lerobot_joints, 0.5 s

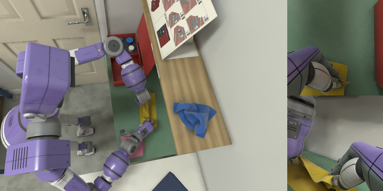R joints 52 40 -52 104 14 -17 56, 537 -27 48, 32 58 -75, 81 24 53, 0, tips 13 42 124, 22 50 126, 4 53 127, -13 47 122. L joints 120 22 -119 89 81 -71 -73, 546 144 48, 58 51 -63, 55 33 77, 0, tips 16 -45 124, 22 -53 126, 3 -48 126, -12 -47 121. Torso joints 420. Base. Camera 364 -247 1113, 15 34 -93, 98 -15 11
{"right_j1.pos": 52.3, "right_j2.pos": 40.4, "right_j3.pos": -52.4, "right_j4.pos": 104.5, "right_j5.pos": 13.6, "right_j6.pos": -17.4, "right_j7.pos": 56.5, "right_grip.pos": 0, "right_thumb_x.pos": 12.6, "right_thumb_y.pos": 42.4, "right_thumb_z.pos": 124.0, "right_index_x.pos": 22.0, "right_index_y.pos": 50.1, "right_index_z.pos": 125.6, "right_middle_x.pos": 4.3, "right_middle_y.pos": 52.7, "right_middle_z.pos": 127.3, "right_ring_x.pos": -12.6, "right_ring_y.pos": 47.2, "right_ring_z.pos": 122.0, "left_j1.pos": 120.1, "left_j2.pos": 21.9, "left_j3.pos": -119.4, "left_j4.pos": 88.8, "left_j5.pos": 81.0, "left_j6.pos": -70.6, "left_j7.pos": -73.1, "left_grip.pos": 0, "left_thumb_x.pos": 15.6, "left_thumb_y.pos": -44.7, "left_thumb_z.pos": 124.4, "left_index_x.pos": 21.5, "left_index_y.pos": -52.9, "left_index_z.pos": 126.3, "left_middle_x.pos": 3.1, "left_middle_y.pos": -48.4, "left_middle_z.pos": 126.2, "left_ring_x.pos": -12.5, "left_ring_y.pos": -47.2, "left_ring_z.pos": 121.4, "t1.pos": 419.7, "forward.pos": 0.0, "left.pos": 0.0, "turn_left.pos": 0.0}

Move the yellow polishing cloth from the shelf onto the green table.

{"right_j1.pos": 50.0, "right_j2.pos": 40.0, "right_j3.pos": -50.9, "right_j4.pos": 104.8, "right_j5.pos": 11.6, "right_j6.pos": -16.4, "right_j7.pos": 56.1, "right_grip.pos": 0, "right_thumb_x.pos": 20.5, "right_thumb_y.pos": 81.5, "right_thumb_z.pos": 100.8, "right_index_x.pos": 18.1, "right_index_y.pos": 25.0, "right_index_z.pos": 112.2, "right_middle_x.pos": 5.0, "right_middle_y.pos": 37.1, "right_middle_z.pos": 118.5, "right_ring_x.pos": -12.5, "right_ring_y.pos": 46.9, "right_ring_z.pos": 121.8, "left_j1.pos": 119.9, "left_j2.pos": 22.3, "left_j3.pos": -119.3, "left_j4.pos": 89.5, "left_j5.pos": 80.8, "left_j6.pos": -70.3, "left_j7.pos": -72.7, "left_grip.pos": 0, "left_thumb_x.pos": 20.7, "left_thumb_y.pos": -83.7, "left_thumb_z.pos": 100.7, "left_index_x.pos": 18.2, "left_index_y.pos": -26.7, "left_index_z.pos": 112.5, "left_middle_x.pos": 5.8, "left_middle_y.pos": -34.9, "left_middle_z.pos": 117.6, "left_ring_x.pos": -12.3, "left_ring_y.pos": -47.1, "left_ring_z.pos": 121.5, "t1.pos": 419.7, "forward.pos": 0.0, "left.pos": 0.0, "turn_left.pos": 0.0}
